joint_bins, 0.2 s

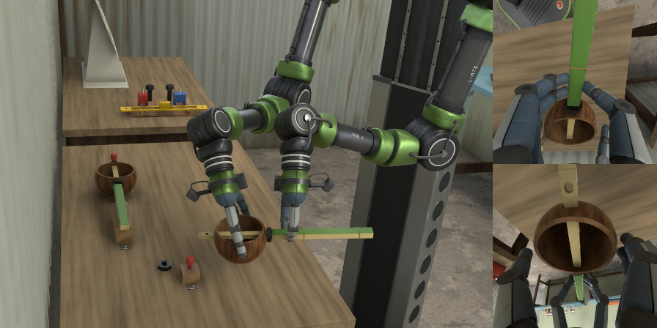R joints -12 18 81 36 -75 153, 559 -18 133, -27 24 -93, -71 -70 2, 126, tips 0 -75 145, 12 74 146, -12 74 147. L joints -30 7 101 -35 -96 -114, 484 57 141, -7 -3 -100, 71 70 -7, 15, tips 0 18 145, 12 -15 145, -12 -15 145. Torso joints 729. Base. Camera 1388 734 798, -68 -61 -41, -69 72 7

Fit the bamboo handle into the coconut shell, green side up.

130 130 131 128 122 130 255 128 128 128 128 128 128 128 128 128 128 128 128 128 128 128 1 128 128 128 128 128 128 128 128 128 128 128 128 128
